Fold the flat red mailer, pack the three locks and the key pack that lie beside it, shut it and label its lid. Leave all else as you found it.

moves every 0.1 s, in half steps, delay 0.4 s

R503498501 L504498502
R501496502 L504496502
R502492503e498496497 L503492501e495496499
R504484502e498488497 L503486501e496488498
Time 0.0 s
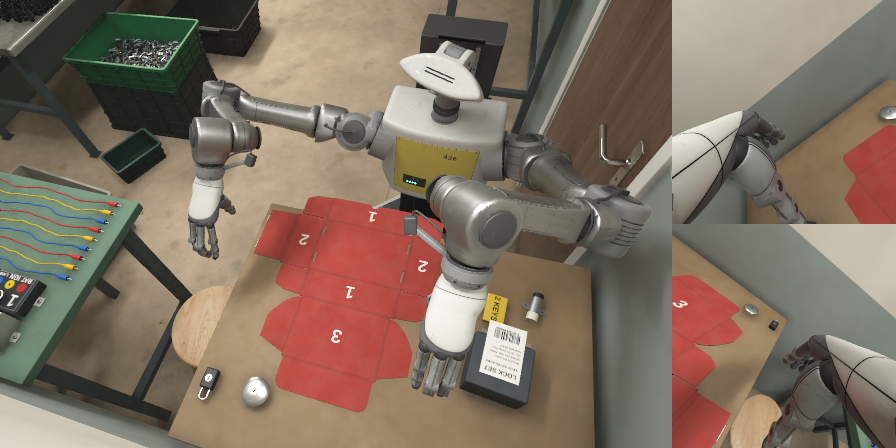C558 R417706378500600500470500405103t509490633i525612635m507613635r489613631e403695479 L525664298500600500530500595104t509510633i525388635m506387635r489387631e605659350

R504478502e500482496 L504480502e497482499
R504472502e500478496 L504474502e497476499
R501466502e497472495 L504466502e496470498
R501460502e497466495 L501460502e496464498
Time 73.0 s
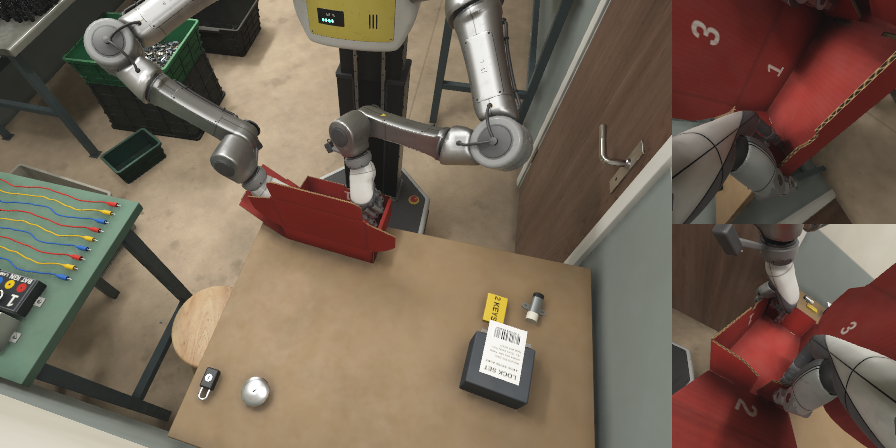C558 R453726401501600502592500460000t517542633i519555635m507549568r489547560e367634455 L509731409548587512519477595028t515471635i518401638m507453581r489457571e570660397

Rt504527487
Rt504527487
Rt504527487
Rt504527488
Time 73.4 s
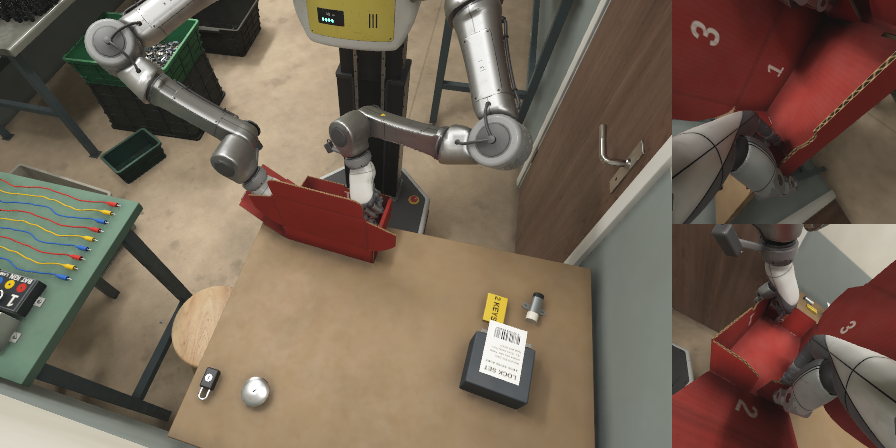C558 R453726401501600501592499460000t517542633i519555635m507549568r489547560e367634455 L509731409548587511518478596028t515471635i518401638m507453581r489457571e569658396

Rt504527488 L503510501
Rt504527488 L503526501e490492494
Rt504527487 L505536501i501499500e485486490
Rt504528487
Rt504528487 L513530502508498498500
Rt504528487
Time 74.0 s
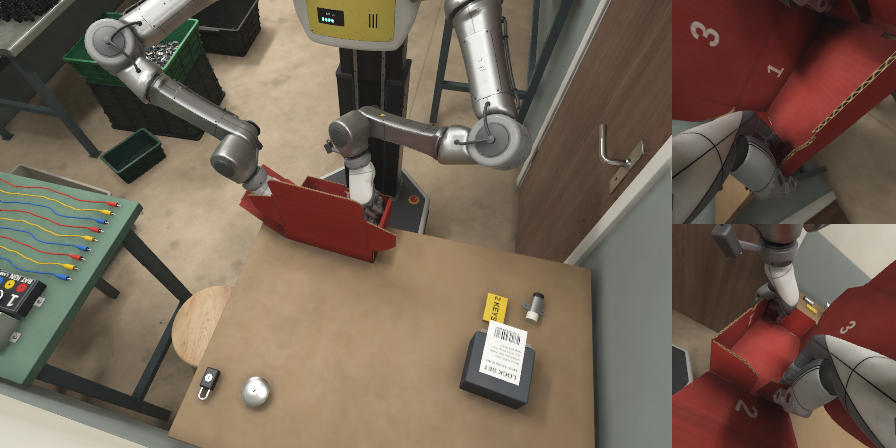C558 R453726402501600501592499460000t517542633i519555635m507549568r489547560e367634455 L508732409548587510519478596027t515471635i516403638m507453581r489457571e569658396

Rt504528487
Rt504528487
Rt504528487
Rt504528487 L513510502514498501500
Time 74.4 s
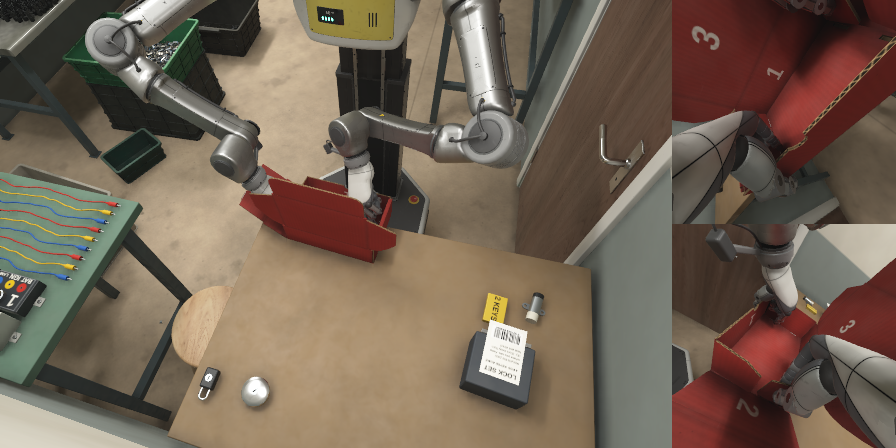C558 R453726402502600501592499460000t517542633i519555635m507549568r489547560e367634454 L507733409547588507519482597026t515472635i513405638m507453580r489457571e566656394

Rt504528487 L511470503517498509500
Rt504528487 L507444500517500513500e542456489
Rt504528487 L503456501
Rt504528487
Rt504528487
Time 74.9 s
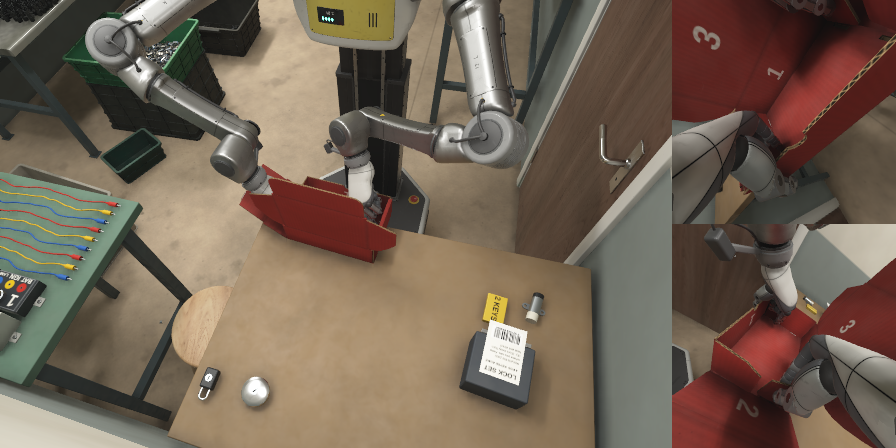C558 R453726402502600501592499460000t517542633i519555635m507549568r489547560e367634454 L508733409546588507519482597027t515471635i513404638m507453580r489457571e566656394

Rt504528487
Rt504528487
R501498502t505528487
Rt505528487
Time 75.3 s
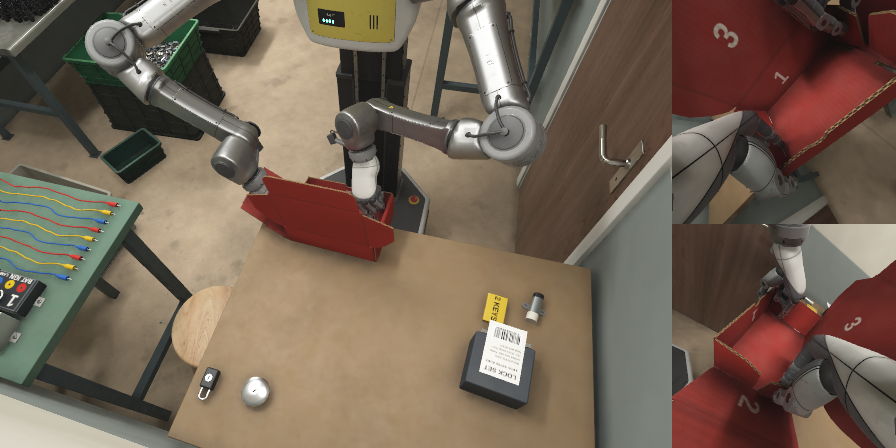C558 R453726401501600501592499460000t517542633i519555635m507549568r489547560e367634455 L508725409541590514521476595028t515471635i518401638m507453581r489457571e572650393

Rt505528487
hold
hold
R501504502 L501502502
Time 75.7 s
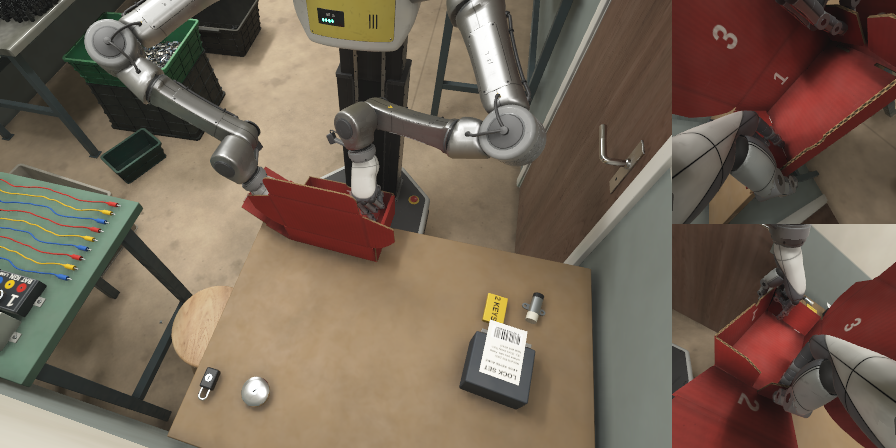C558 R453726401502600501592499460000t517542633i519555635m507549568r489547560e367634455 L508725409541590514520476595028t515471635i518401638m507453581r489457571e572650393

R499504503 L501506502
L501508502
R499504503 L502510503
L502510503
L502510503
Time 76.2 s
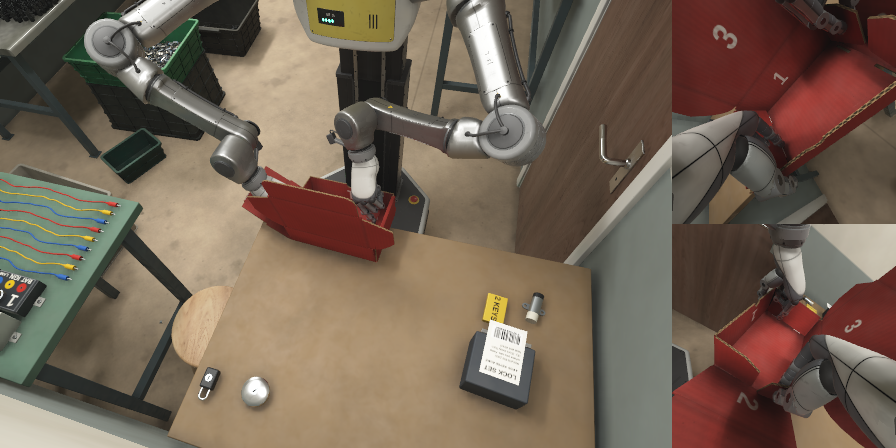C558 R453726401502600501592499460000t517542633i519555635m507549568r489547560e367634455 L508725409541590514520476595028t515471635i518401638m507453581r489457571e572650393

L502510503
L502512503
L501514502
L499512503
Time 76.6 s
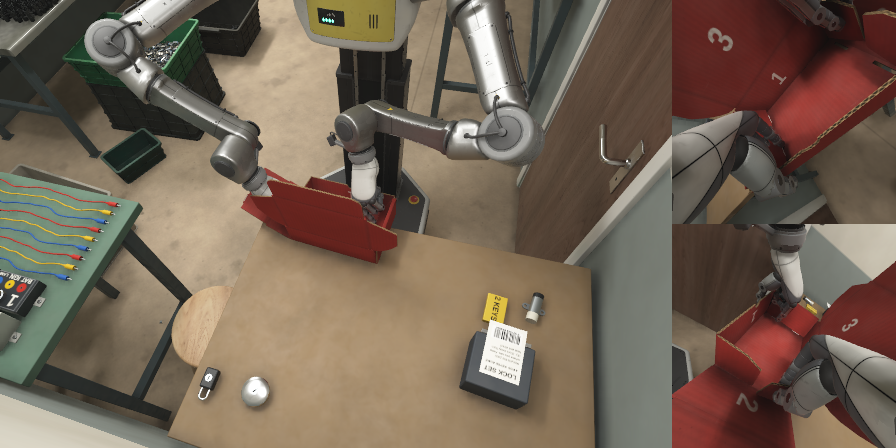C558 R453726401502600501592499460000t517542633i519555635m507549568r489547560e367634455 L508728410541590514520476595028t515471635i518400638m507453581r489457571e572652393

L499508503
hold
L502502503501500502500
hold
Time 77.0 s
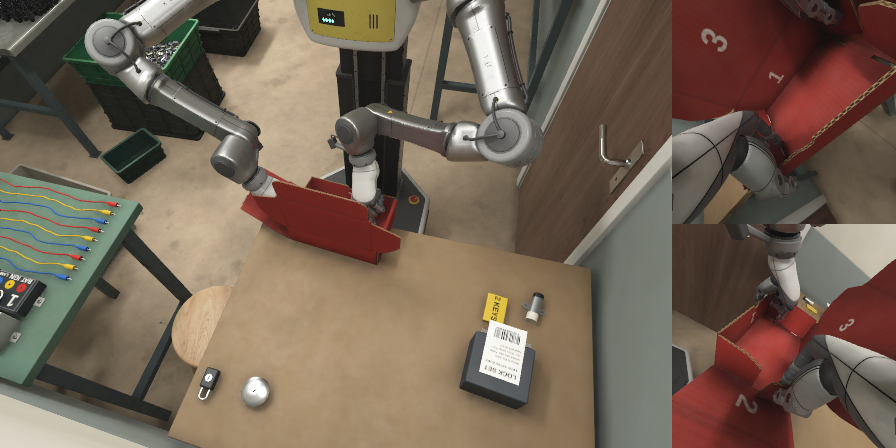C558 R453726401502600501592499460000t517542633i519555635m507549568r489547560e367634455 L508730410541590514520476595028t515471635i518401638m507453581r489457571e572654394

hold
hold
L501518502
L501532502
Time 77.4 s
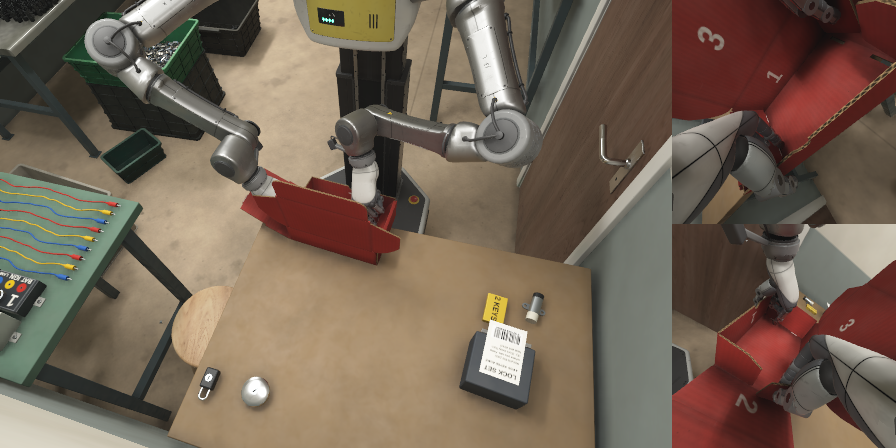C558 R453726401502600501592499460000t517542633i519555635m507549568r489547560e367634455 L508731410541590514521477595028t515471635i517401638m507453581r489457571e572654394

L507534503
hold
hold
hold
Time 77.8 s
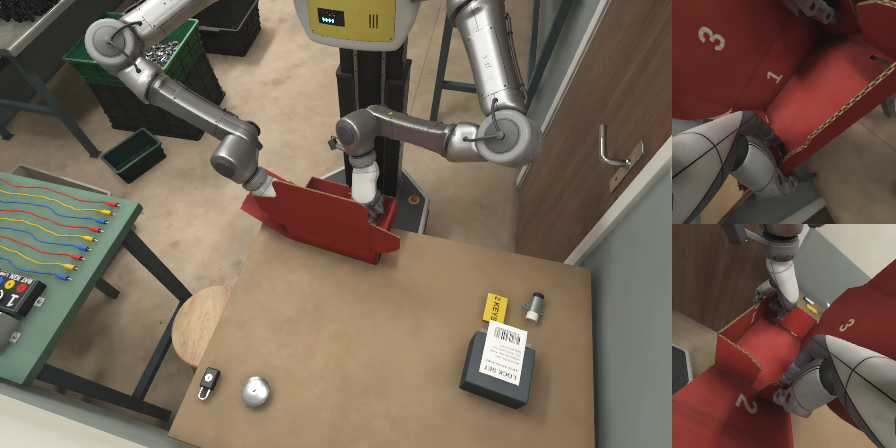C558 R453726401501600501592499460000t517542633i519555635m507549568r489547560e367634455 L508732410540591513521478595027t515471635i515403638m507453581r489457571e572655395

L513484506e507478491
L513448511
L506450506
L503478505
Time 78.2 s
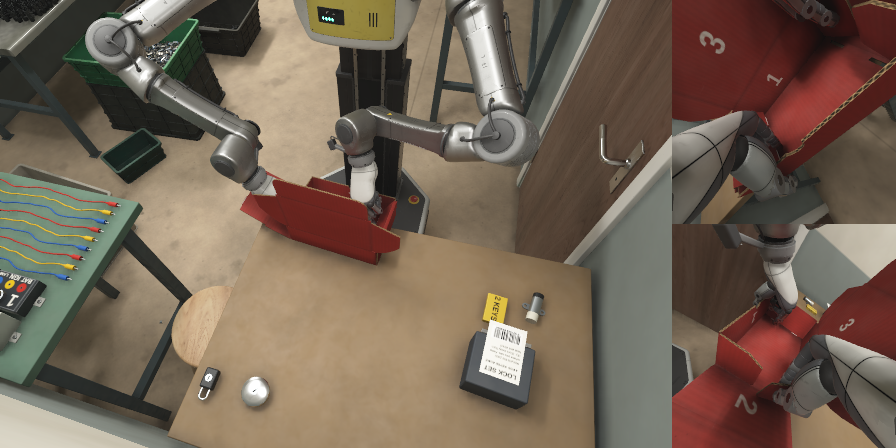C558 R453726402502600501592499460000t517542633i519555635m507549568r489547560e367634454 L507733410539592509521482596025t515471635i513405638m507453580r489457571e571656395

L502498503
L502506503
L502510503
L501510502
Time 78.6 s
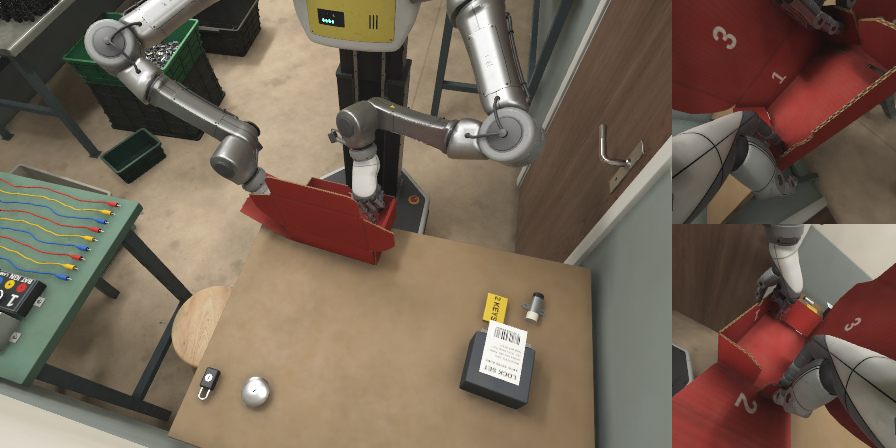C558 R453727401502600502592499460000t517542633i519555635m507549568r489547560e367634455 L508726411540591513521477595028t515471635i518401638m507453581r489457571e572652393

L501508502
L502508503
L502512503
L502514503
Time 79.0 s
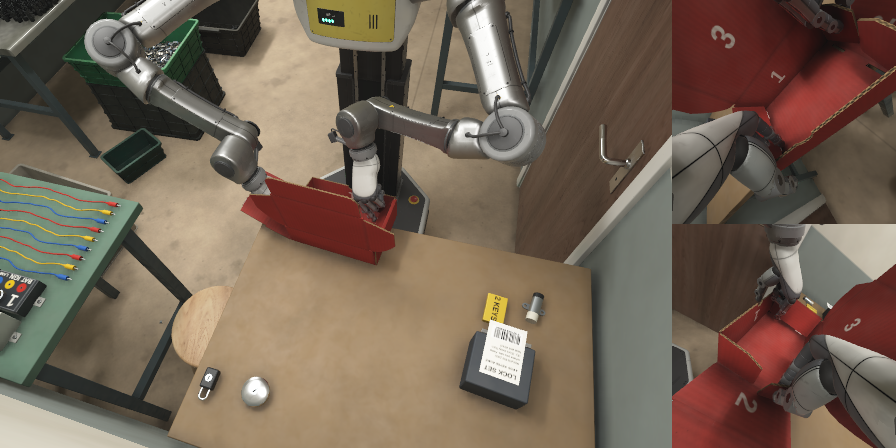C558 R453726401502600501592499460000t517542633i519555635m507549568r489547560e367634455 L509726411540590514521476595028t515471635i518401638m507453581r489457571e572652394

L502514503
L502512503
L502508503
hold
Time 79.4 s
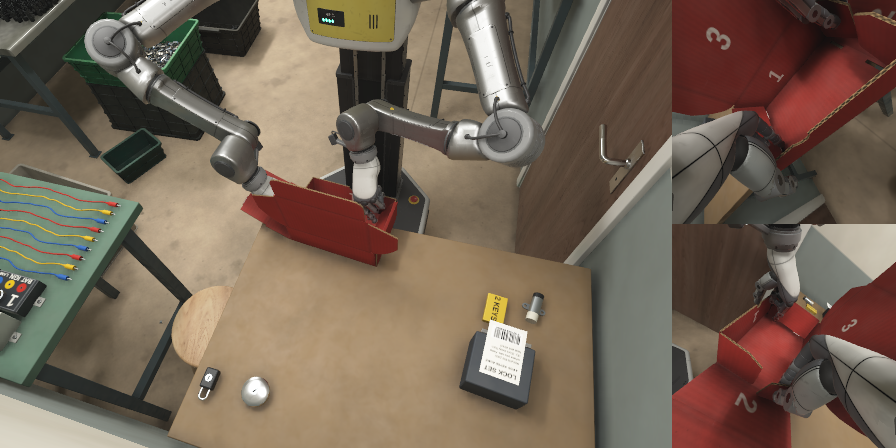C558 R453726401502600501592499460000t517542633i519555635m507549568r489547560e367634455 L509729411541590514521476595028t515471635i518401638m507453581r489457571e572653394

hold
hold
L500520504i500499500
L500534504e494514506
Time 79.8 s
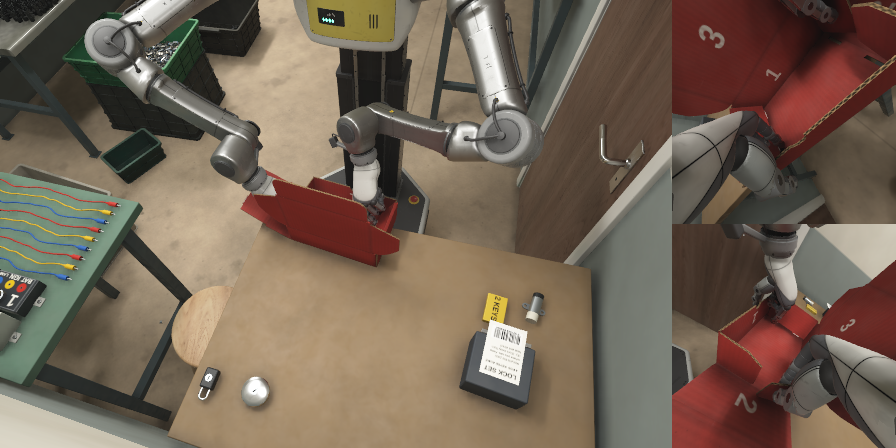C558 R453726401502600501592499460000t517542633i519555635m507549568r489547560e367634455 L509731411541590514521476595028t515471635i518401638m507453581r489457570e572655395

L506534506i502498500
hold
Rt507528487i505474487
hold
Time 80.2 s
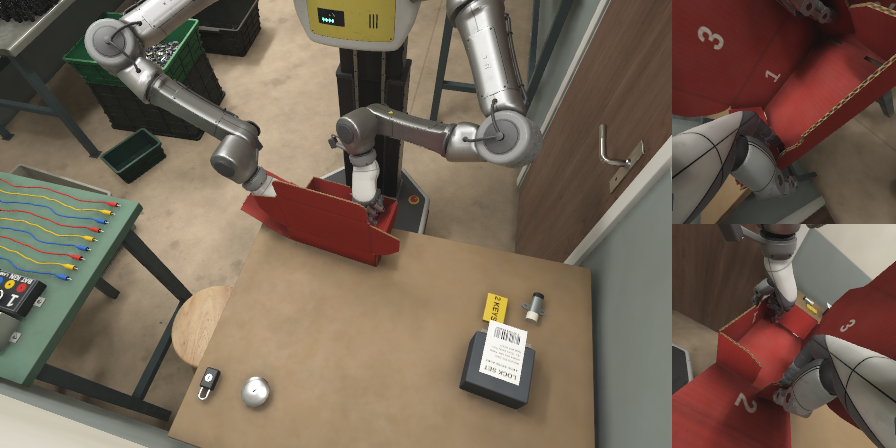C558 R453726401501600501592499460000t517542633i519555635m507549568r489547560e367634455 L508732411540591513521477595026t515471635i515404638m507453581r489456571e572655395

L512526504
hold
Rt507528487 L511518503
Rt507528487 L509484495
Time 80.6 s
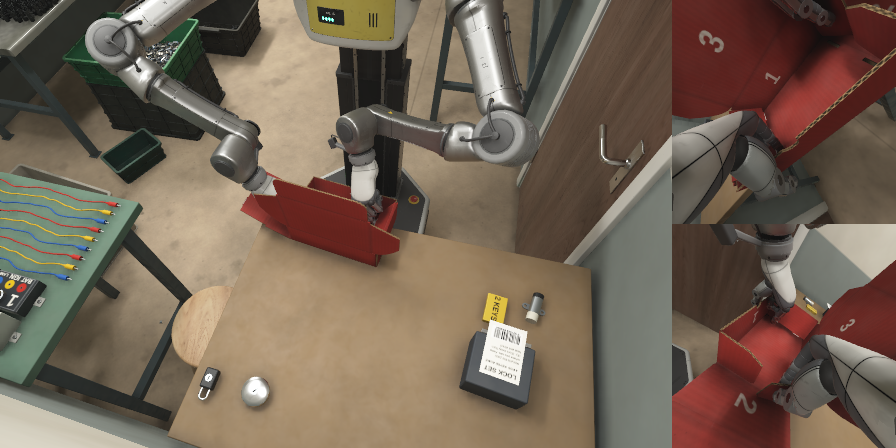C558 R453726402502600501592499460000t517542633i518555635m507549568r489547560e367634454 L507733411540591509522481596025t515471635i513406638m507453580r489456571e571656395

Rt507528487i505475487 L505450485
Rt507528487 L502450487i501499500
Rt507528487 Li499502500
Rt507528487 L499498503i499504500
Rt507528487 L499506503i499499500e493496497
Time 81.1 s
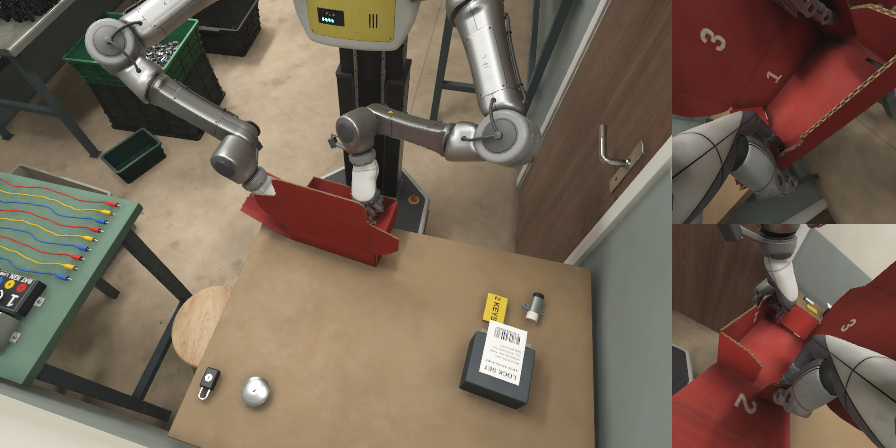C558 R453726401502600502592499460000t517542633i518555635m507549568r489547560e367634454 L508730410540591512521478595026t515471635i518403638m507453581r489456572e571655395

Rt507529487 L501508502
Rt507529487 L501510502
Rt508529487 L502510503
Rt508529487 L502510503
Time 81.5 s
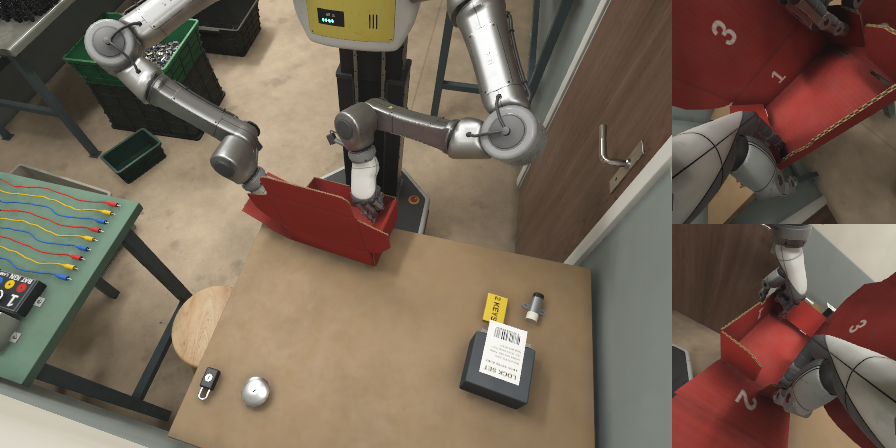C558 R453726401502600501592499460000t517542634i518555635m507549568r489547560e367634455 L508726409540590514521476595026t515471635i518405638m507453581r489457571e573651393

Rt508529487 L502512503
Rt508528487 L502514503
Rt507528487 L502514503
Rt507528487 L502512503
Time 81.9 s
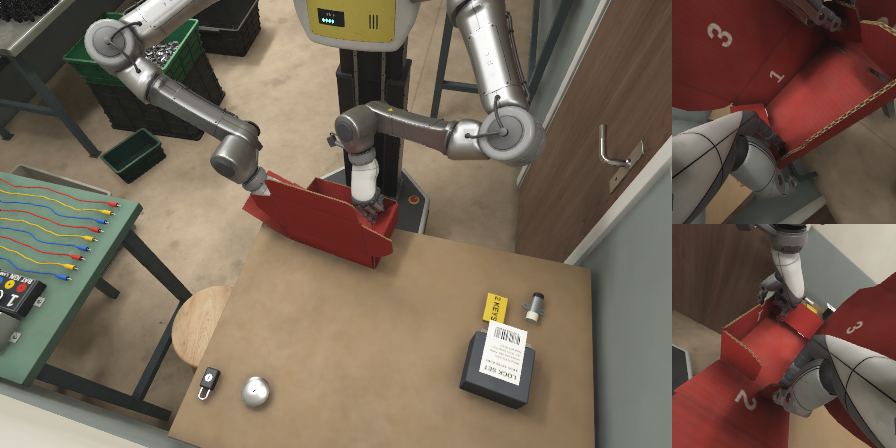C558 R453726401502600501592499460000t517542634i518555635m507549568r489547560e367634455 L508728409540590514521476595027t515471635i518402638m507453581r489457571e572651393

Rt508528487 L501508502
Rt508528487
Rt508528487
Rt508528487
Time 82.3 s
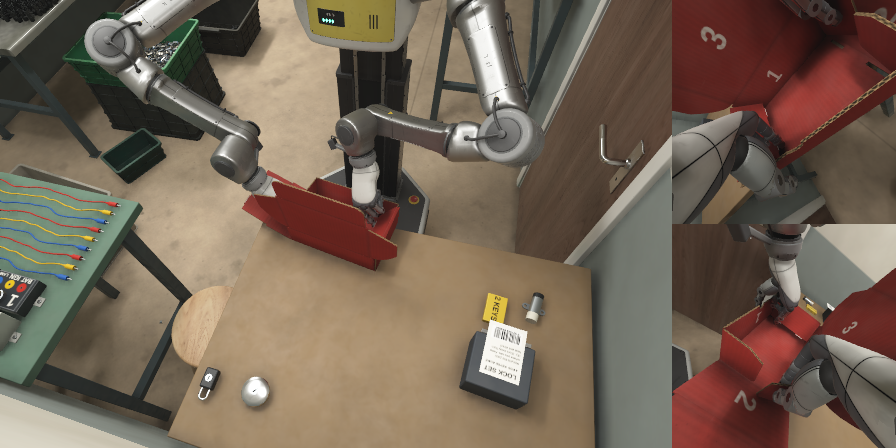C558 R453726401502600501592499460000t517542634i518555635m507549568r489547560e367634455 L508731409541590514521476595027t515471635i518402638m507453581r489457571e572653394

Rt508528487
Rt508528487
Rt508528487 L502504503
Rt508528487 L502518503
Rt508528487 L502532503
Rt508528487 L507532503
Rt508528487
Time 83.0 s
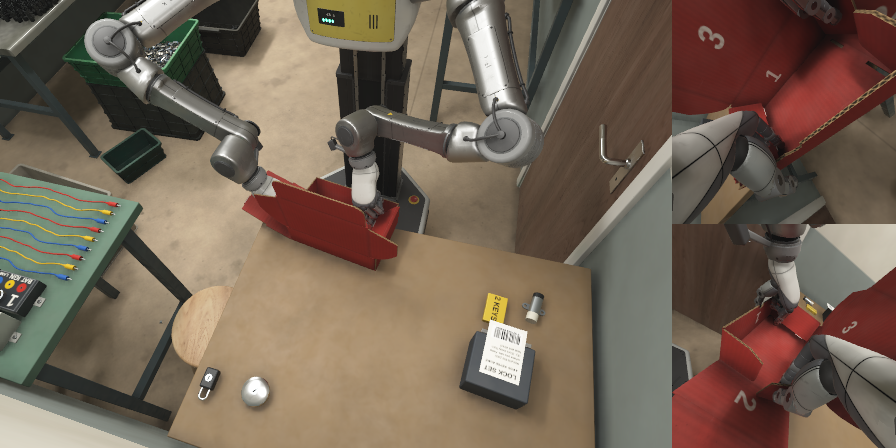C558 R453726401502600501592499460000t517542634i518555635m507549568r489547560e367634455 L508731409541590514521476595027t515471635i518402638m507453581r489456571e572654394

Rt508528487 L511528503
Rt508528487
Rt508528487
Rt508528487
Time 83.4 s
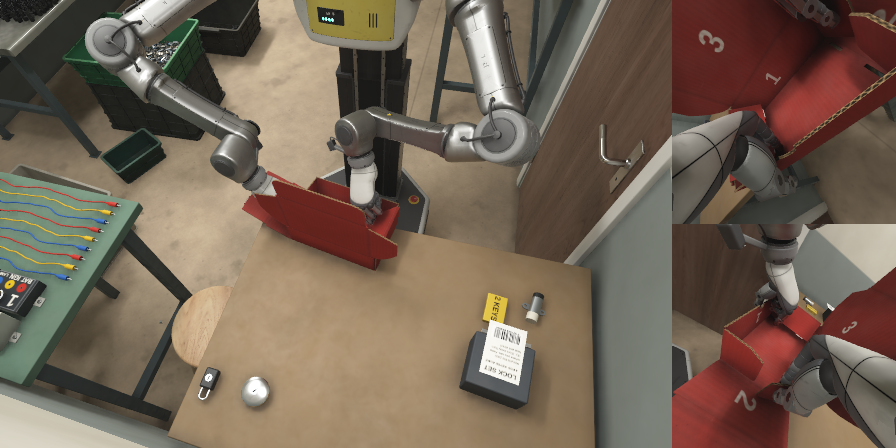C558 R453726402502600501592499460000t517543634i518555635m507549568r489547560e367634454 L507732409539591510521480596025t515471635i513406638m507453580r489457571e571655395

Rt508528487 L513518506
Rt508528487 L514484512e509482495
Rt508528487 L517448518e512466488
Rt508528487 L511450514i501499500
Rt508528487 Li499501500
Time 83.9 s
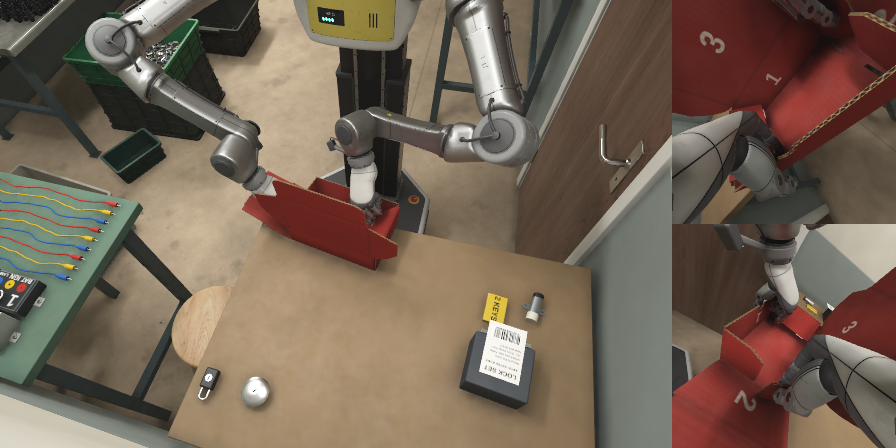C558 R453726402502600501592499460000t517543634i518555635m507549568r489547560e367634454 L507733409539591509521481596025t515471635i513406638m507453580r489457571e571656395

Rt508528487 L502498503i499502500
Rt508528487 L503506501i499503500
Rt508528487 L503510501
Rt508528487 L502510503i499502500
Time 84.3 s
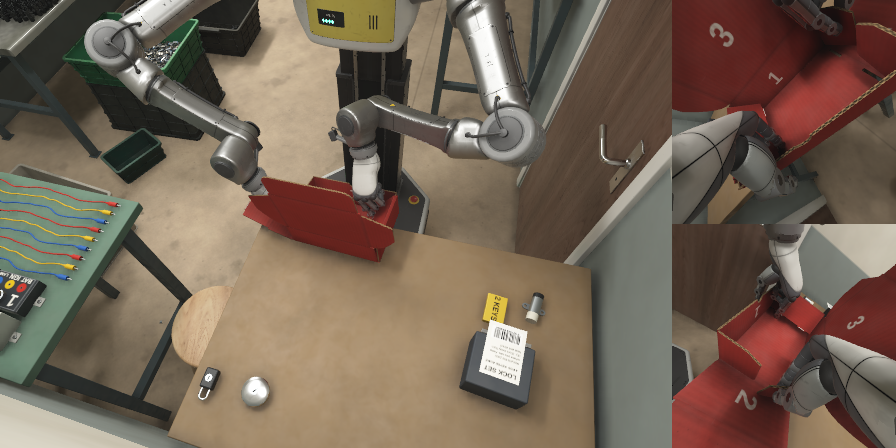C558 R453727401502600502592499460000t517542634i519555635m507549568r489547560e367634455 L509725412540591513521476595027t515471635i519403638m507453581r489456571e572652393

Rt508528487 L502510503i499502500
Rt508528487 L502510503i499497500
Rt508528487 L502512503
Rt509528487 L501516502
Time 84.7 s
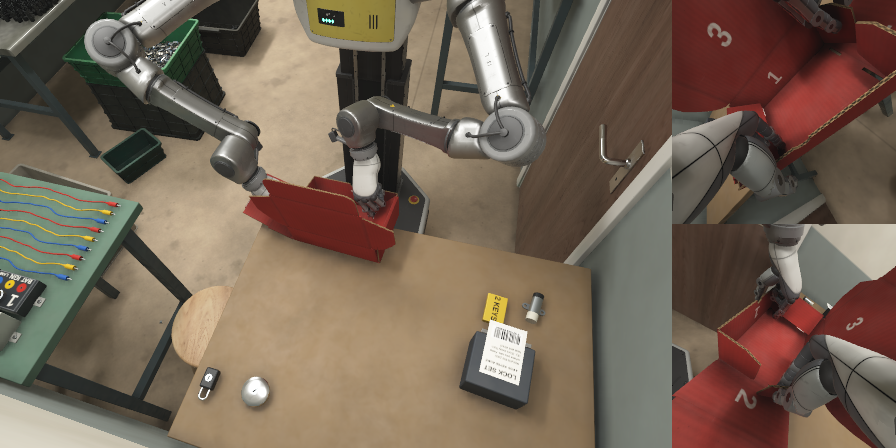C558 R453726401502600501592499460000t517542634i519555635m507549568r489547560e367634455 L509726412540590514521476595026t515471635i519404638m507453581r489457572e572652394

Rt509528487 L499516503i499500500
Rt509528487 L500512504
Rt509528487 L502508503i499501500
Rt509528487
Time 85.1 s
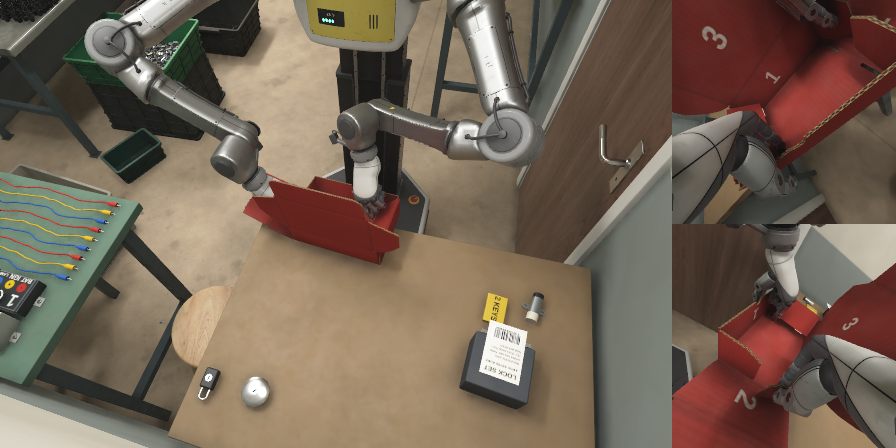C558 R453726401502600501592499460000t517542634i519555635m507549568r489547560e367634455 L509729412541590514521476595027t515471635i518403638m507453581r489457572e572653394

Rt509528487 Li500501500
Rt509528487
Rt509528487
Rt509528487 Li500502500
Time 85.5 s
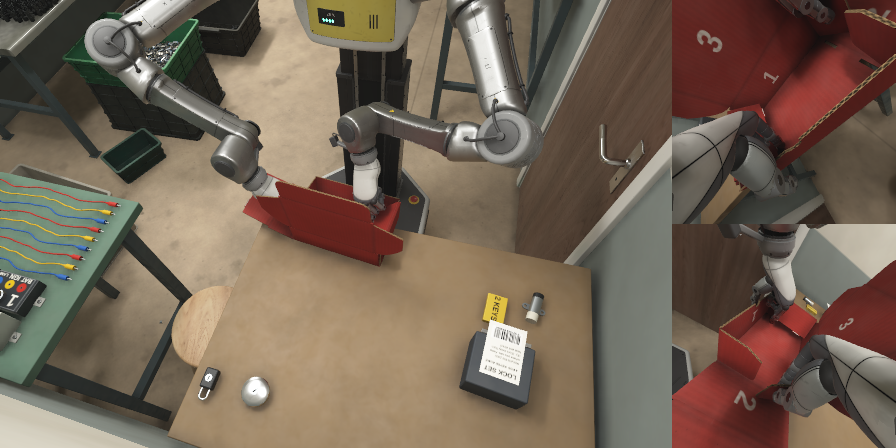C558 R453726401502600501592499460000t517542634i519555635m507549568r489547560e367634455 L509731412540590514521476595027t515471635i518403638m507453581r489457572e572655395

Rt509528487 L501504502
Rt509528487 L501518502
Rt509528487 L502532503i500498500
Rt509528487 L508534505
R498504501501502502500t509528487
Rt509528487
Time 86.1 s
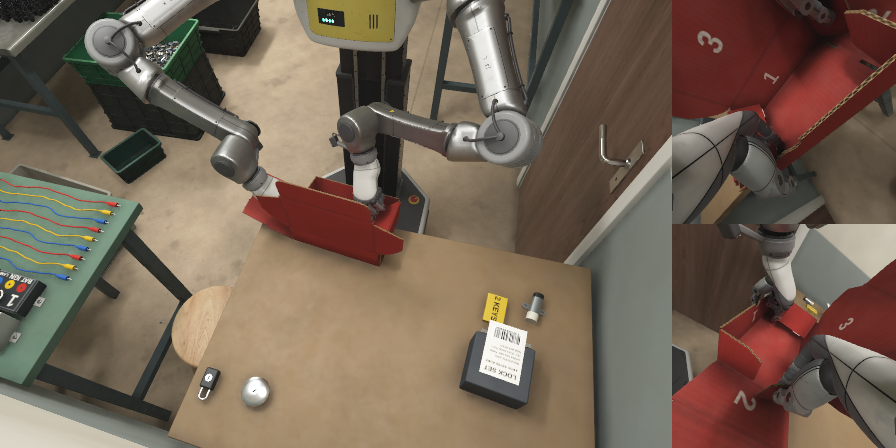C558 R453726401502600501592499460000t517542634i519555635m507549568r489547560e367634455 L509731412540591513521477595026t515471635i517404638m507453581r489457571e572655395

Rt509528487
Rt509528487
Rt509528487
R500504500t509528487 Lt497515499i503485497
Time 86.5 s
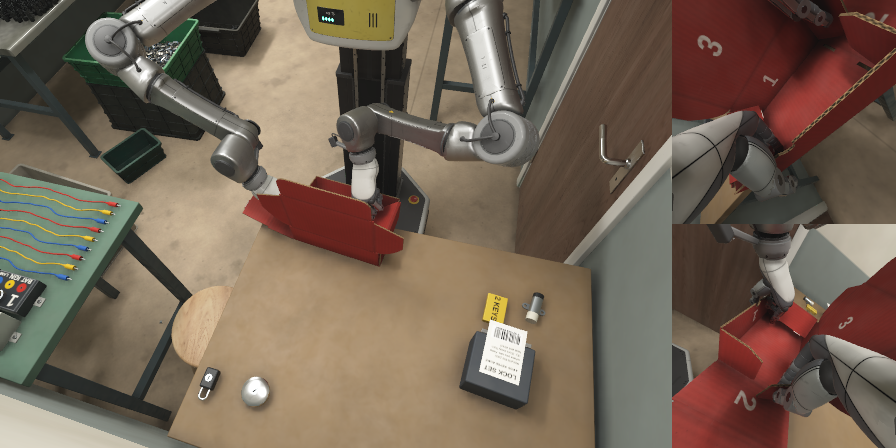C558 R453726402501600501592499460000t517542634i519556635m507549568r489547560e367634454 L508732412539591509522481596025t515471635i513407638m507453580r489457571e571657396

R507502500t509528487 Li503489497
R517502501t509528487 Li503492497
R523504500t509528487 Lt499505500i503495497
R524504497t509528487
R524502497t509528487 Li503500499
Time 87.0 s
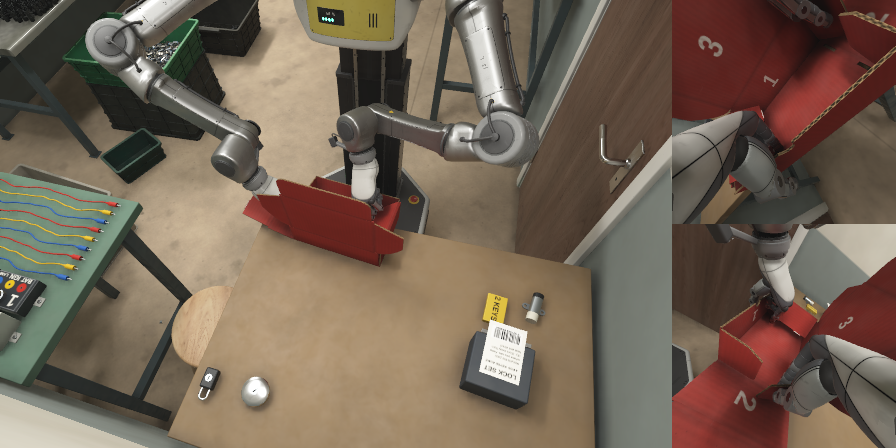C558 R453726402501600501592499460000t517542634i519555635m507549568r489547560e367634454 L508733412539591509522481596031t514477634i513407638m507453580r489456571e571657396

R521504497t509528487 Li503503501
R518510499t509528486 Li503506501
R513516502t509528486 L510520506t500495500i503508501m500500499r500500499e503498501
R508522502t509528487 L506510506508500498500t501485498i504518500m500500497r500500497e498494497
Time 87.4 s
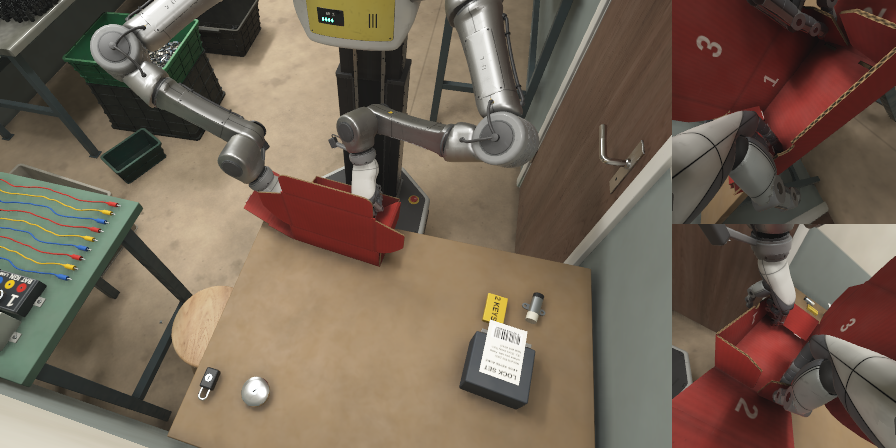C558 R457727401501600502591500460000t517542634i518555635m507549568r489547560e369637453 L508733412540591509521481596041t513486634i513406635m507453581r489457571e571657396

R507526503t509528487 L499496505503500501500t502474495i505529497m500500496
R505526504t503526488i506473485 L492482502499504503500t501474494i505532495r500500497
Rt503526488 L486466497496510505500t498513501i500490501m500500502r500500502
Rt503526488 L488462491494514506500i498480503m500500502
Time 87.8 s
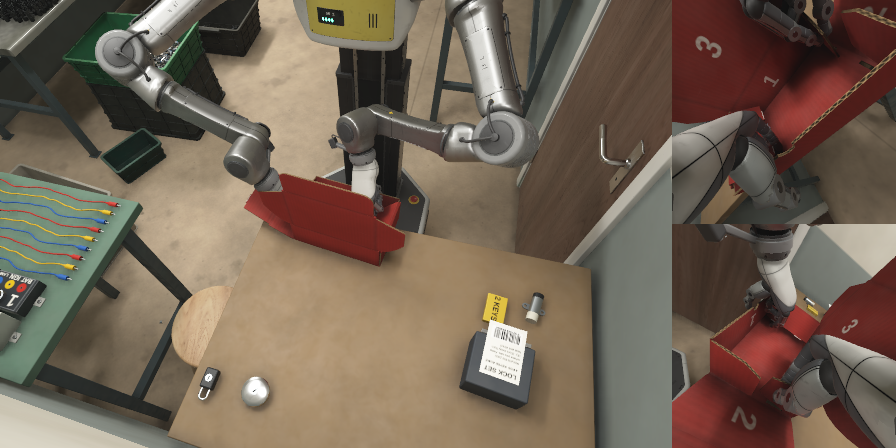C558 R460728401501600501591499459000t517543633i518555635m507549568r489547560e370640452 L508733412540591509521481596038t513484634i513406635m507453580r489457571e571657395

Rt503527488 L496468489492516507500t495525503m500500502
Rt503527488 L513476483489522509500t498510501i499492500m500500501
Rt503527488 L529484478487524510500t500502500i499495500e549462496
R500520504t503527488 L535488481489522509500m500500501
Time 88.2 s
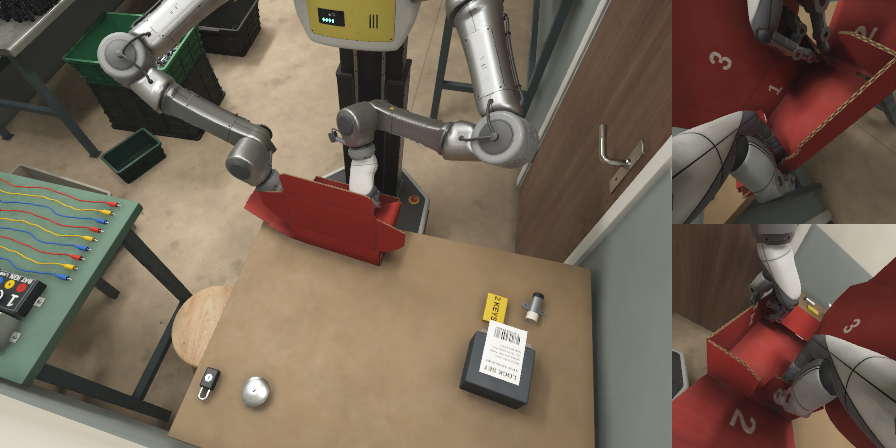C558 R461729400501600501591499459000t517543633i518555635m507549568r489547560e371641452 L506728411538593504527485595015t515471632i517425634m507453578r489457569e570655394

Rt503527488 L530490484491518508500
Rt503527488i505473486 L520494490i498502500
Rt503527488 L510500497498502501500i497504500
Rt503527488 Li497505500
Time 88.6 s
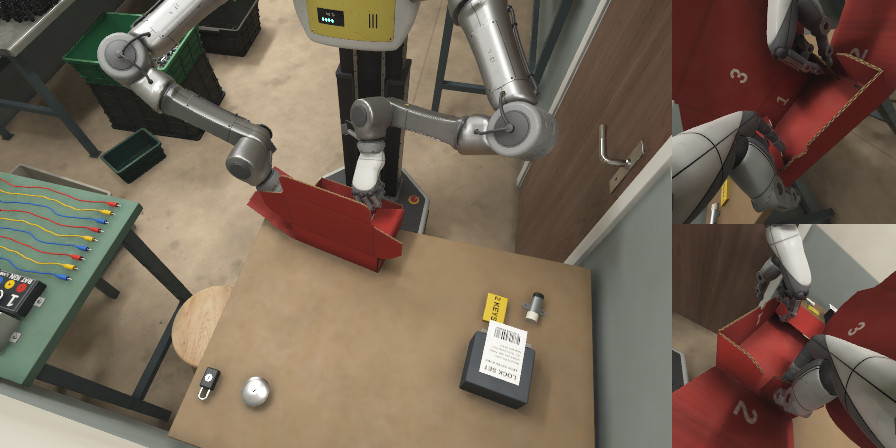C558 R461729401501600501591499459000t517543633i518555635m507549568r489547560e371641452 L508724407531595491543495590039t512487634i518410635m507453580r489456571e576649393

Rt503527488i505473486 Li497507499
Rt503527488 Li497507499
Rt503527488
Rt503527488 Li497505500
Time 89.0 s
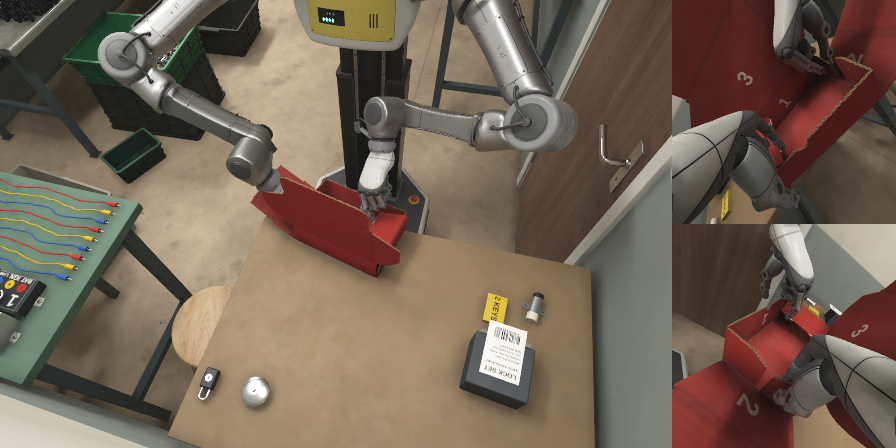C558 R461729401501600501591499459000t517543633i518555635m507549568r489547560e371641452 L510723406527595486550498587039t513486634i518407636m507453580r489456571e583645394

Rt503527488 L505500497
Rt503527488 Li497504500
Rt503527488 L497498502
Rt503527488 L483494510
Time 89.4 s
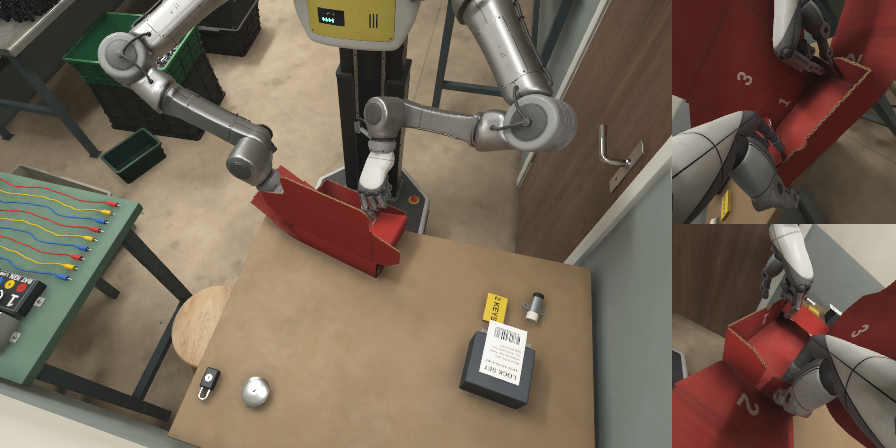C558 R461729401501600501591499460000t517543633i518555635m507549568r489547560e371641452 L510723406527595486550498587037t513486634i517412635m507453580r489456571e583645394

Rt503527488 L479490512492500507500
Rt503527488 L488486507485506518500i501499500e505506504
Rt503527488 L498484501481510523500i502498500e528502509
Rt503527488 L505484497480512526500i502497500e541502515
Rt503527488 L507486496479512527500e547502516
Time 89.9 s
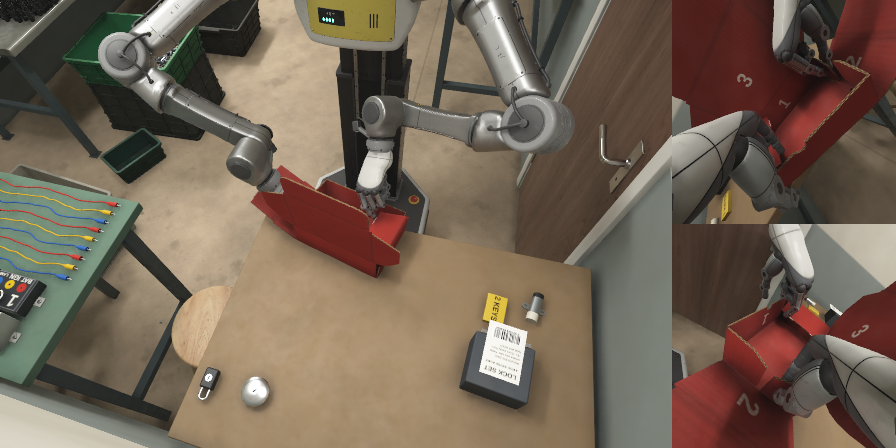C558 R461729401501600501591499459000t517543633i518555635m507549568r489547560e371641452 L509722407527595486549498587036t513486634i514415635m507453580r489456571e581646394

Rt503527488 L510486494480512528500e547500521
Rt503527488 L520490486481510527500e559490521
Rt503527488 L535498472485508525500e567478525
Rt503527488 L542502465486504523500e567474525
